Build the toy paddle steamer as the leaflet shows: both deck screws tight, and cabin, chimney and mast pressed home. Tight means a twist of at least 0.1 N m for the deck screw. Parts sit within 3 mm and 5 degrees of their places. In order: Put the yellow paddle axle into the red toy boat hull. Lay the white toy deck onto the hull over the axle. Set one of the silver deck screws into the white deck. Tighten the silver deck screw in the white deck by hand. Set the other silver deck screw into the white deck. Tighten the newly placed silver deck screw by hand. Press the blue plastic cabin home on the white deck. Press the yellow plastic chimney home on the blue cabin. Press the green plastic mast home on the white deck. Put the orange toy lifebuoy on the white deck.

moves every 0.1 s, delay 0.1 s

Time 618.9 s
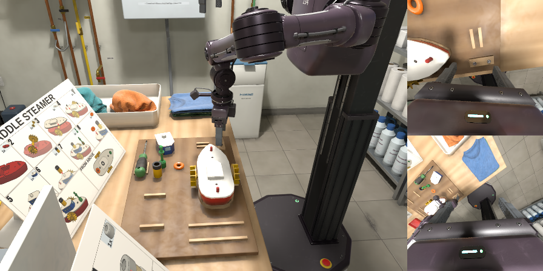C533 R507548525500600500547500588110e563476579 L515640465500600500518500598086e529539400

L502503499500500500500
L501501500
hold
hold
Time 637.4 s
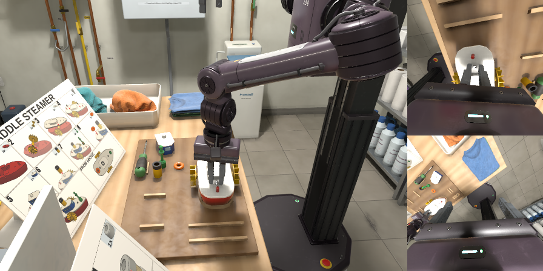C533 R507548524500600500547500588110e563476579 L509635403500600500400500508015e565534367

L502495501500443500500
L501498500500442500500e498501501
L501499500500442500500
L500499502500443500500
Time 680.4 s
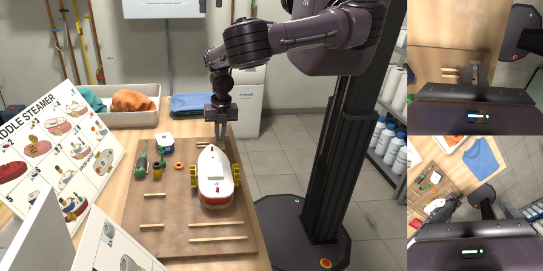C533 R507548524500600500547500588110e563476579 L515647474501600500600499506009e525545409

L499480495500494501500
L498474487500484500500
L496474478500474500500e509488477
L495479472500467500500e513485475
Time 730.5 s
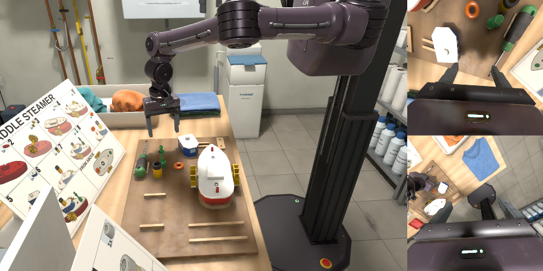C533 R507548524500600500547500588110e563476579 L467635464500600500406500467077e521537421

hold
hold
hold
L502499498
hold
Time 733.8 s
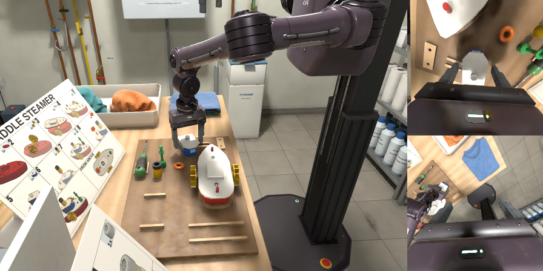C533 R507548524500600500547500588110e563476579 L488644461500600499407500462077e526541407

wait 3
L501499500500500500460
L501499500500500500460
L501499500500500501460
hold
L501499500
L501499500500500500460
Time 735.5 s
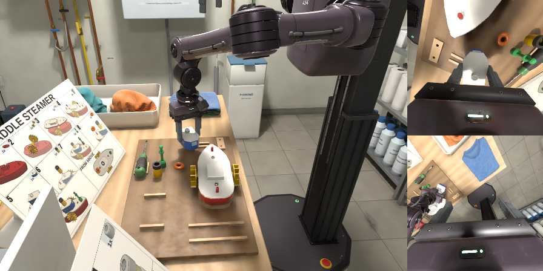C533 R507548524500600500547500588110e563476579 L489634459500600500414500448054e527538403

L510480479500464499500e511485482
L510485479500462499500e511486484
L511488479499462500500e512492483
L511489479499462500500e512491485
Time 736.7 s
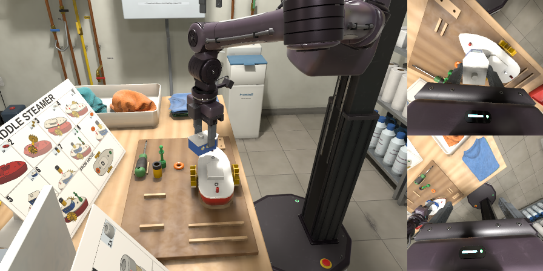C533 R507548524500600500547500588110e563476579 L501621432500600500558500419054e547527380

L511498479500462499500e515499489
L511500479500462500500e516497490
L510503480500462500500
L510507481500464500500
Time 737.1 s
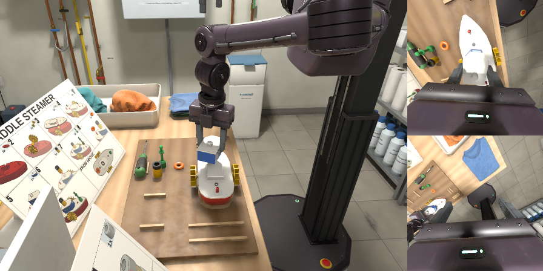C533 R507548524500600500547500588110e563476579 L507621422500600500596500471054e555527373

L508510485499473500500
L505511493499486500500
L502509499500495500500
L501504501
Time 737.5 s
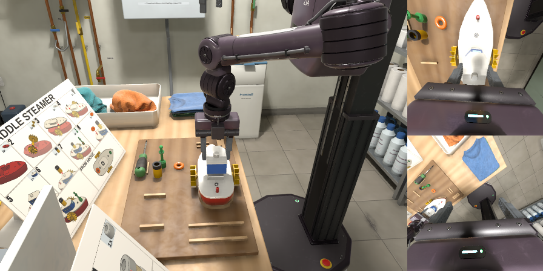C533 R507547524500600500547500588110e563476579 L509625416500600500600500504054e560530370

L501501501
hold
hold
hold
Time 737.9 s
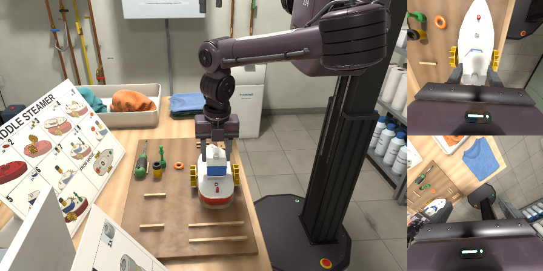C533 R507548524500600500547500588110e563476579 L509626416500600500600500505054e560531370

hold
hold
hold
L501499502
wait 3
L500501501
L500503501
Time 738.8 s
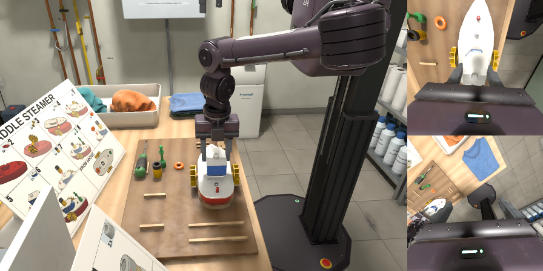C533 R507548524500600500547500588110e563476579 L509626417500600500600500505054e560531370

L500505501
L500506502
L500507502
L501507501
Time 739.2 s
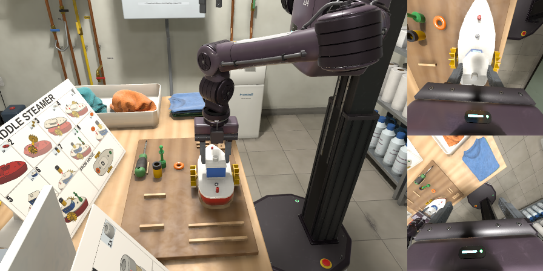C533 R507548524500600500547500588110e563476579 L509629417500600500600500504054e559532371

L501506501
L501504501
L502503501
L502504502
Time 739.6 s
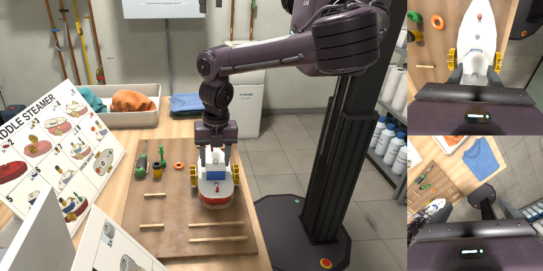C533 R507548524500600500547500588110e563476579 L509631417500600500600500505054e558533371

hold
L502503502
L501501502
L501499502
L501497502
L501496501
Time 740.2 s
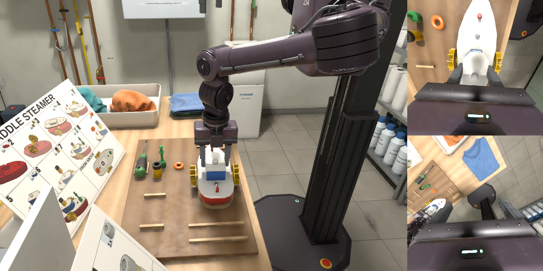C533 R507548524500600500547500588110e563476579 L509631417500600500600500505054e558533371

L501496501
L501496501
hold
hold
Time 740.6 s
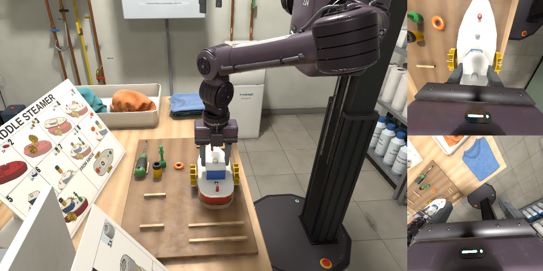C533 R507548524500600500547500588110e563476579 L509630417500600500600500504054e558533371

hold
L501500501
L501501501
hold
L501499501
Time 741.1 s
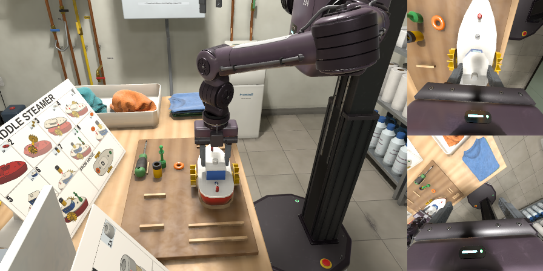C533 R507548524500600500547500588110e563476579 L509631417500600500600500505054e558533371

hold
hold
L501499501500500500518
hold
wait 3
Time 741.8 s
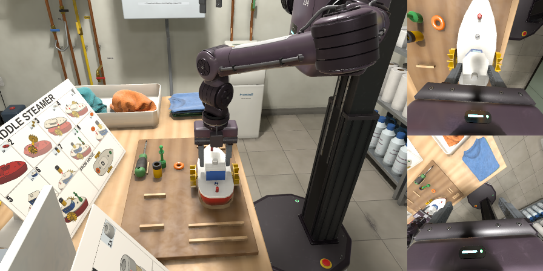C533 R507548524500600500547500588110e563476579 L509631417500600500600500505068e558533371

hold
L501495501
L502486501e500493501
L498480502500503500500
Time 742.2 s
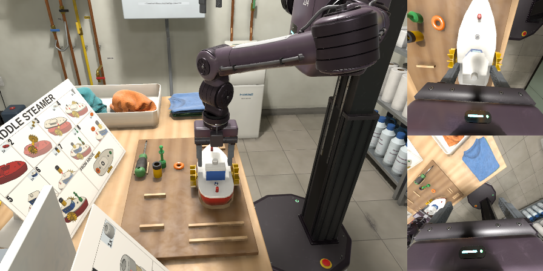C533 R507548524500600500547500588110e563476579 L509630417500600500600500505072e558533371

L490479504500508500500
L477483508500516500500
L463490511499527500500
L453496514499534500500e463491530
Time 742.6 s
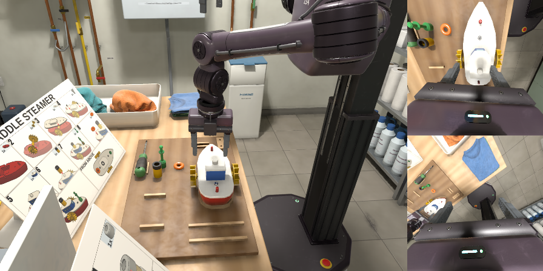C533 R507547524500600500547500588110e562476579 L503622419500600501600500491072e556529373

L449501515500536500500e461491537
L448506513500536500500
L449512512500536501500
L457519511500532501500
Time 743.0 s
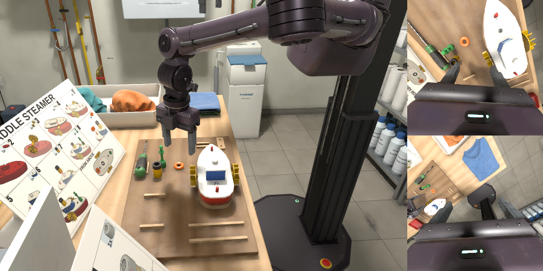C533 R507548524500600500547500588110e563476579 L481623424501600500581499442072e539525388

L467523508500524501500
L480522505500514501500
L493517501500506501500
L500511499
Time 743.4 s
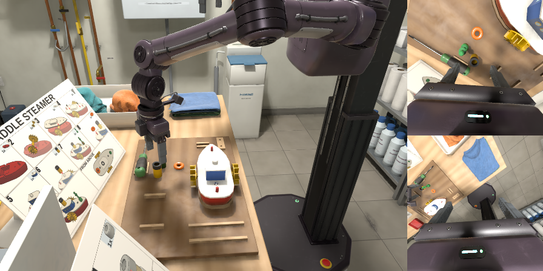C533 R507548524500600500547500588110e563476579 L466632428501600500555499416072e529530402

L502505499
hold
L501500500
hold
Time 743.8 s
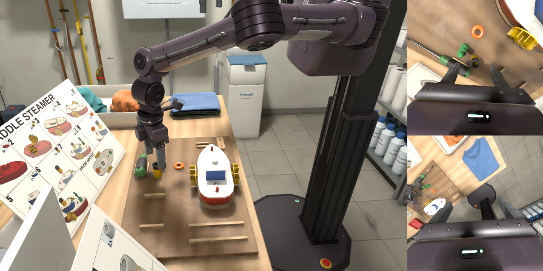C533 R507547524500600500547500588110e563476579 L465635427500600500554500416072e528532403

hold
hold
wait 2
L502499499
hold
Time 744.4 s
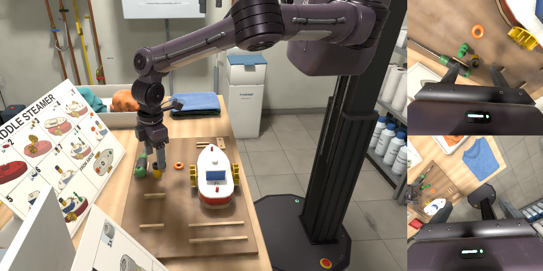C533 R507548524500600500547500588110e563476579 L465635427500600500554500416072e528532403

hold
hold
L503504501500500500474
L504509501
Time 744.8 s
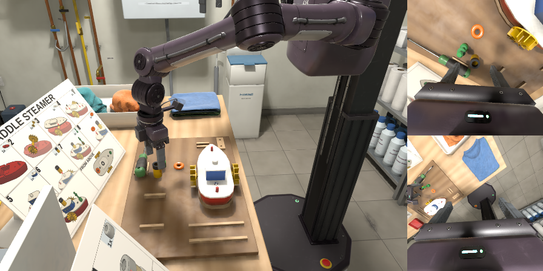C533 R507548524500600500547500588110e563476579 L465635427500600500554500416072e528532402

L503512501
L502512501
L501511501
L501508501e498512503
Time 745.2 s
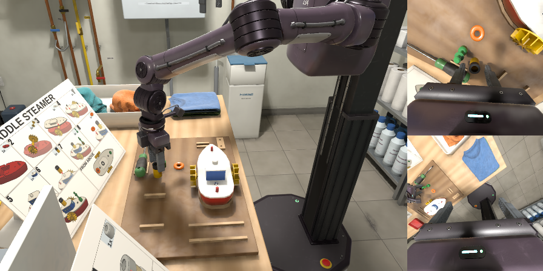C533 R507548524500600500547500588110e563476579 L466641428500600500554500416046e528535403

L502505500
hold
hold
hold
L501500501500500500460
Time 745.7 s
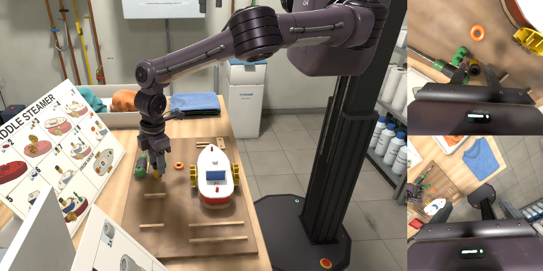C533 R507548524500600500547500588110e563476579 L466643427500600500554500416046e528538403

L501500501500500500460
L501499500500500500460
hold
L502499500500500500468
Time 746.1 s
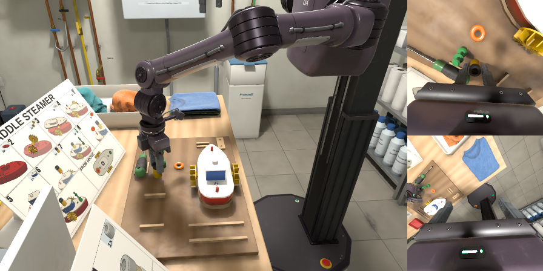C533 R507548524500600500547500588110e563476579 L466643428500600500554500416026e527538403

hold
L502495500
L502486500
L508476499
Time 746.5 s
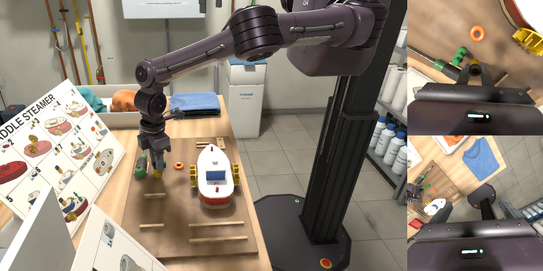C533 R507548524500600500547500588110e563476579 L466642428501600500554500416025e528538403

L518467495
L528464491
L536464489
L542467488
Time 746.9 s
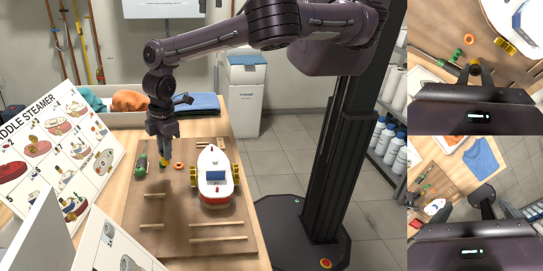C533 R507548524500600500547500588110e563476579 L475628425500600500554500416025e534530394

L545471487
L547476485e534490470
L548480484e536494472
L546486485e535500475
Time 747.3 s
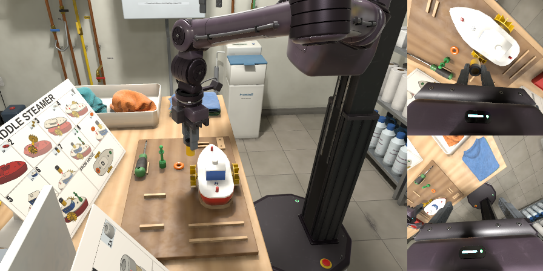C533 R507548524500600500547500588110e563476579 L494616419500600500554500416025e549524379

L540493486e531503480
L528499490
L514505496
L504507500
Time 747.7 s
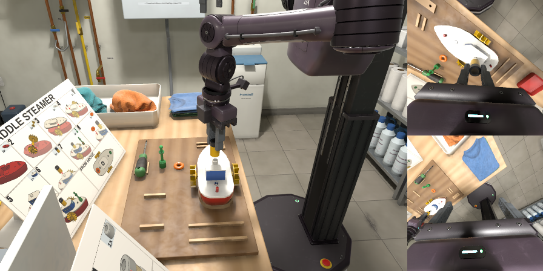C533 R508547524500600500547500588110e562476579 L509614414500600500554500416025e563525370

L501505501
L501502501
hold
hold
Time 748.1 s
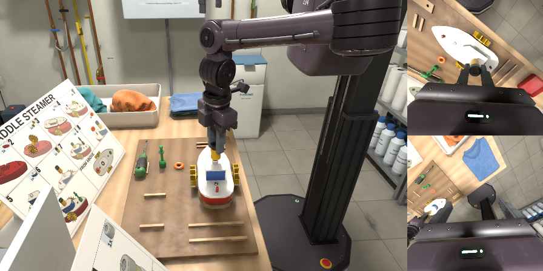C533 R507548524500600500547500588110e562476579 L509616414501600500554500416025e563526369

hold
hold
hold
hold
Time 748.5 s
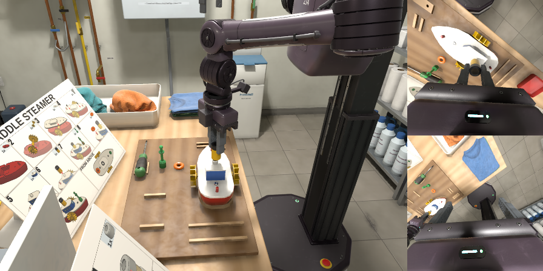C533 R507548524500600500547500588110e562476579 L509616414500600500554500416025e563526369

L500499502
hold
hold
hold
L500501500
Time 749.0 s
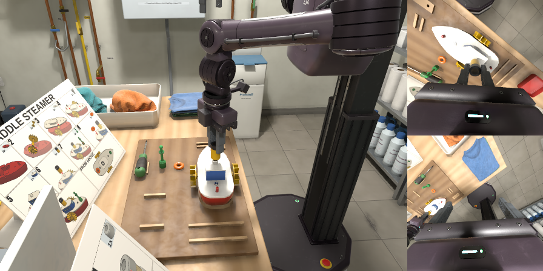C533 R507548524500600500547500588110e562476579 L509616414501600500554500416025e563525369

L500502500
L500504501
L501505501
L501504501
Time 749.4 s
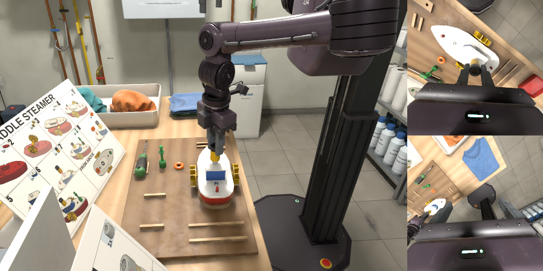C533 R507548524500600500547500588110e562476579 L509618414501600500554500416025e563526370

L501502501
L501501501
hold
hold
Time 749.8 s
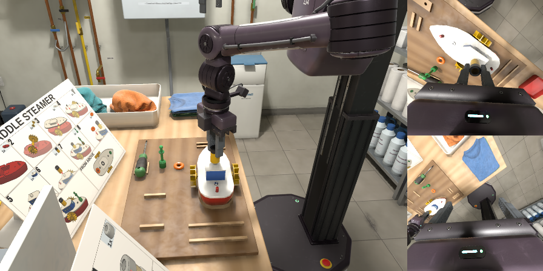C533 R507548524500600500547500588110e562476579 L509619414501600500554500416025e562526370

hold
L501502501
L501505501
L501505500
L501503500
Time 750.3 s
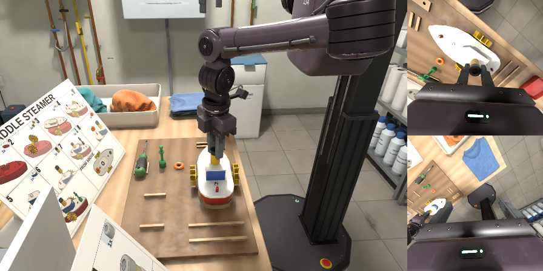C533 R507548524500600500547500588110e562476579 L509620414501600500554499416025e562527370

L501502501
L501502501
hold
hold
L501501501
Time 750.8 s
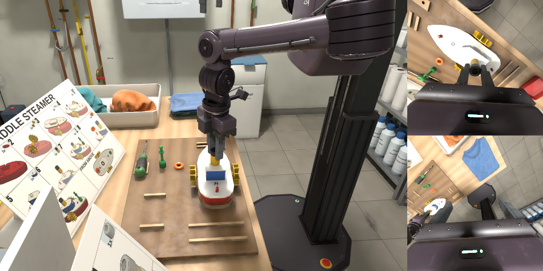C533 R507548524500600500547500588110e562476579 L509621414501600500554499416025e562527370

L500499501
L500498501
L501497501
L501496501
hold
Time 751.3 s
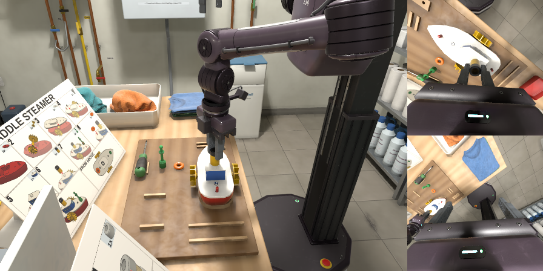C533 R507548524500600500547500588110e562476579 L509621414501600500554499416025e562527370

hold
hold
hold
L501500501
L501501501
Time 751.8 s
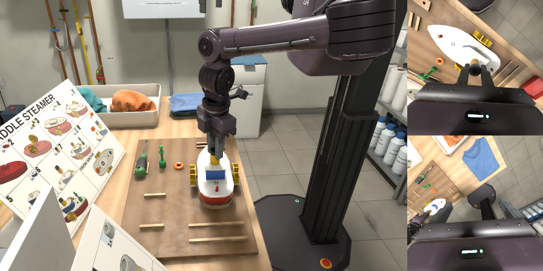C533 R507548524500600500547500588110e563476579 L509620414501600500554500416025e562527370

hold
hold
L501499500500500501518
hold
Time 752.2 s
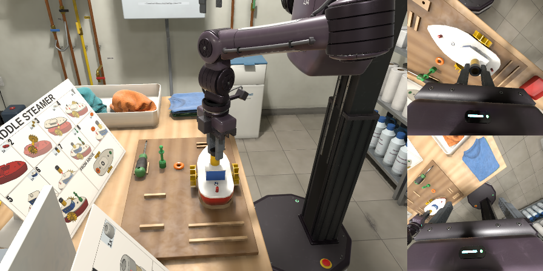C533 R507548524500600500547500588110e563476579 L509621414501600500554499416025e562527370

hold
L500499501
hold
hold
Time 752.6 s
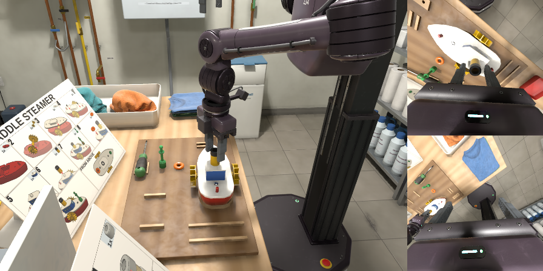C533 R507548524500600500547500588110e562476579 L508621414500600500554500416043e562527370

L502495501
L502488501
L500481502
L496478504
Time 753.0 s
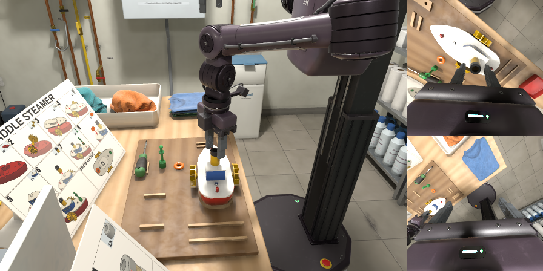C533 R507548524500600500547500588110e562476579 L509618414500600500554500416043e563527369

L487482510
L474490518e472486520
L465497524
L460501527
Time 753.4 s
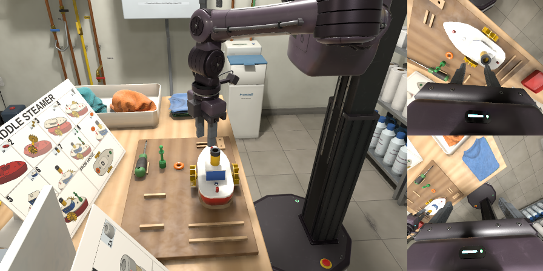C533 R507548524500600500547500588110e562476579 L500611419500600500554500416043e557522373

L460506529
L460508529
L462512528
L465516526
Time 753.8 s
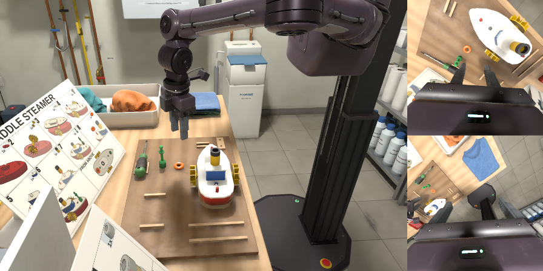C533 R507548524500600500547500588110e563476579 L482614431500600500554499416043e540522388

L471520521
L478521514
L488518508
L496513503
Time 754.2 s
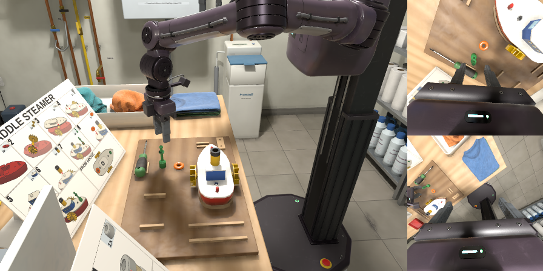C533 R507548524500600500547500588110e563476579 L469623439501600500554499416043e529527402

L500507499
L501503498
L501501499500500500500
hold
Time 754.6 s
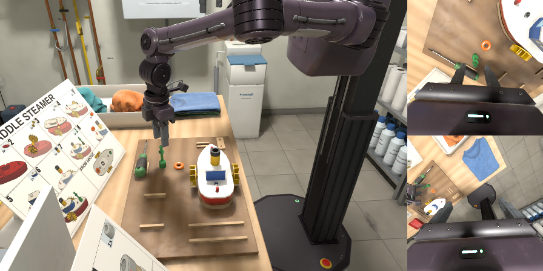C533 R507548524500600500547500588110e563476579 L469626439500600500554500416043e528529403

hold
hold
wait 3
L502499499
hold
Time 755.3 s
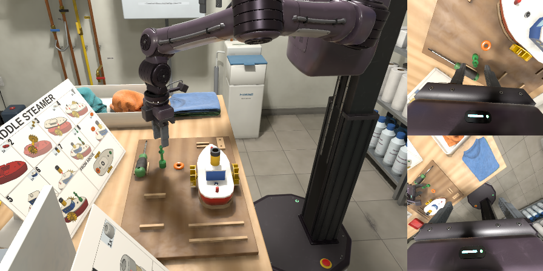C533 R507548524500600500547500588110e563476579 L469627439500600500554500416043e528530404

hold
hold
L501508499
L501517499
